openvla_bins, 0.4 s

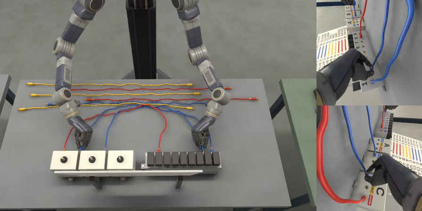R -344 183 1210, -17 98 13, 97 19 -14, 1, tips 14 35 125, 16 58 127, 7 44 67, -10 42 60, -22 41 54. L 198 182 1212, 16 98 13, 97 -18 15, 1, tips 14 -35 125, 16 -58 126, 7 -43 68, -10 -41 60, -21 -40 55. Base. Camera 1202, 0 -47 -88

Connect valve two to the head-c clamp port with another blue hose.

126 129 128 134 121 115 0 128 130 127 128 126 127 128 128 128 128 128 128 128 128 128 130 129 125 135 133 138 0 127 127 127 127 129 128 128 127 127 128 128 128 128 128 127 128 128 128
